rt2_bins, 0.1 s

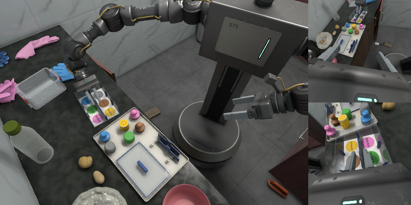R 542 -517 48, 33 73 -59, 91 -42 -1, 23. L 434 61 283, 18 -78 -59, -92 7 -38, 110. Camera 896 26 848, -50 -30 -81, -51 86 0

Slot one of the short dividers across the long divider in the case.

0 128 132 141 128 127 128 232 128 128 128 128 128 128 0
